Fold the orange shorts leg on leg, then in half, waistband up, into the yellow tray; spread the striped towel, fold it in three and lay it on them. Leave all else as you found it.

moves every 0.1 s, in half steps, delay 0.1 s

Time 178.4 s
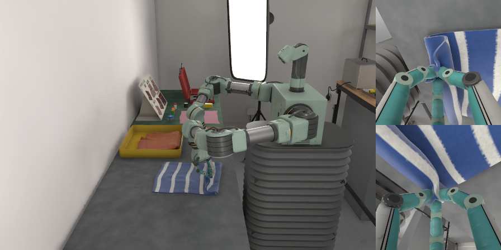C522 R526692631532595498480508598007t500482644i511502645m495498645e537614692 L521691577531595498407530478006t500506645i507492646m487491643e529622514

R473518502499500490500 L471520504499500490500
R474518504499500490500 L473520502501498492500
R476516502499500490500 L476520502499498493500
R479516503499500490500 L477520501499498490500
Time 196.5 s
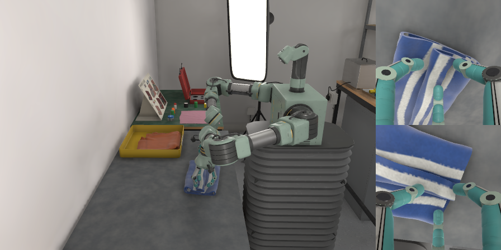C522 R522700632486599501533503594051t500466647i530517647m471517647e539618696 L514700576486599500429490431053t500534647i530483647m470483646e532627508

R483494493500512484500 L492494507500488484500
R485494492498514483500 L492494507500486482500
R485494492498514483500 L492494507500486482500
R486496493499514480500 L492494507499484480500
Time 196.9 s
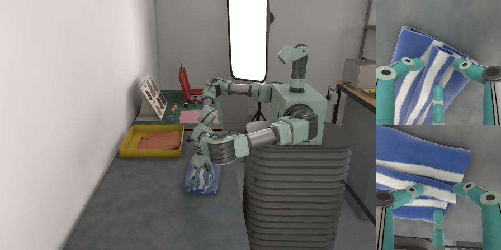C522 R519700631496600502540500592051t500466647i530517647m471517647e538618694 L512700577495600499433496426053t500534647i530483647m470483646e531627510

R486496493499516480500 L492496507499484480500
R490496495499516477500 L494496505499484477500
R493498495497516479500 L495498504500484479500
R495502497499514480500 L497502503500486482500
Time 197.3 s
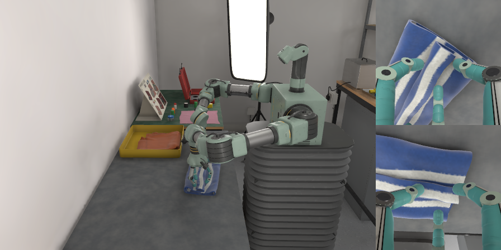C522 R517699630508600501548495588051t500466647i530517647m471517647e537619692 L511700578508600498440503420053t500534647i530483647m470483646e530627513

R497508497498510486500 L498510501500490484500
R500518497499506490500 L500518500
R503526497499502493500 L504526499499498493500
R507522499 L507522499499500496500
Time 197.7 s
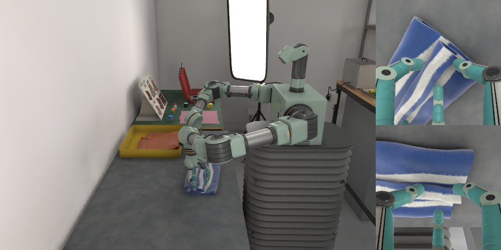C522 R517701629518598499553491584051t500466647i530517647m471517647e536621690 L511701578518598499446509416053t500534647i530483647m470483646e529629516

R510512499500500497500 L510512499499500496500
R516502500 L516502500
R526500499 L523498499
R536498498 L533498498
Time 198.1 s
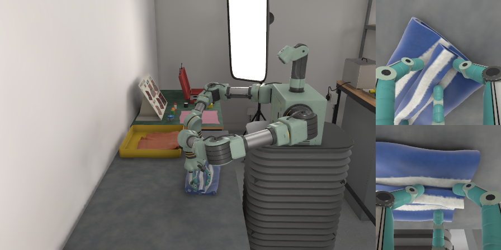C522 R518704629521598499553490584051t500466647i530517647m471517647e536623689 L512704578521598499447510416053t500534647i530483647m470483646e529631516

R541498499 L537498497t500499499
R546498498t500499500i499500499 L541498499
R547498499 L543498497
R546498498 L543498497
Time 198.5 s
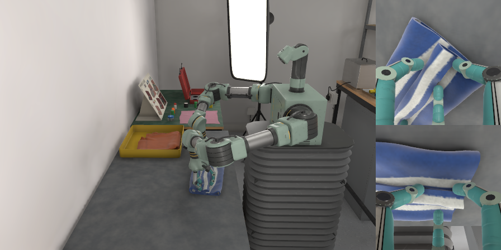C522 R524704629520598499553490584051t500466647i530517647m471517647e537624691 L517704578521598499447510416052t500534646i530483647m470483646e530632514

R546498498 L543500497
R543498497e502496506 L540498497m501500501
R540496497e502498506 L538498499t500501501
R538494499t500501500e502498506 L536494498
